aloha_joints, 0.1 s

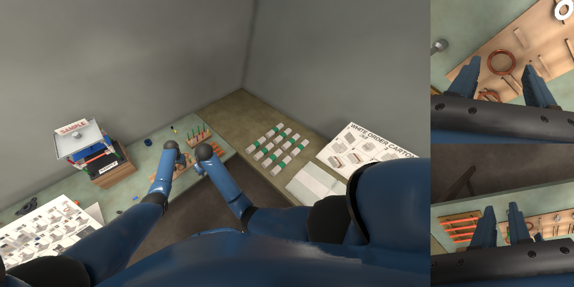R joints -29 9 109 0 -112 0, 440 -18 188, 8 4 -100, -48 88 0, 22. L joints -9 26 59 0 -83 -8, 583 135 48, 3 -1 -100, 28 96 0, 63. Torso joints 785. Base. Camera 102 -13 902, 58 -11 -81, -19 -98 0
[-0.156, 0.448, 1.028, 0.007, -1.448, -0.131, 0.67, -0.504, 0.153, 1.897, -0.004, -1.962, 0.007, 0.23, 0.785, 0.000, 0.000, 0.000]

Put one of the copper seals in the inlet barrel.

[-0.155, 0.449, 1.020, 0.007, -1.439, -0.131, 0.67, -0.503, 0.153, 1.896, -0.003, -1.962, 0.007, 0.23, 0.785, 0.000, 0.000, 0.000]
